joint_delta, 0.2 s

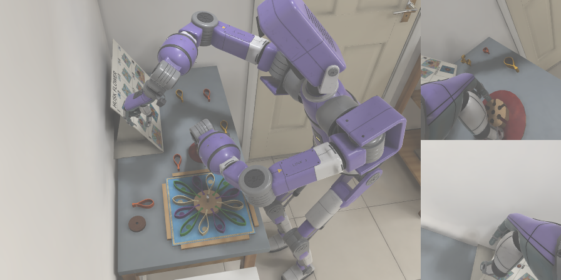R joints 137 55 -103 104 -116 83 -100, 579 -277 221, 0 0 -100, 87 -50 0, 22, tips 15 21 124, 15 73 125, 6 43 74, -10 40 66. L joints 100 -5 -93 81 85 -51 -24, 360 -246 24, 0 0 -100, 27 96 0, 38, tips 15 -10 125, 15 -82 125, 6 -43 74, -10 -40 66. Torso joints 393. Base. Camera 742 635 1106, -29 -61 -74, -90 43 -1

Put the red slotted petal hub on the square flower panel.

R500500500499500500500500t500501500i500499500m500500500r500500500 L492498497493496505494494t500496500i500506500m500500500r500500500
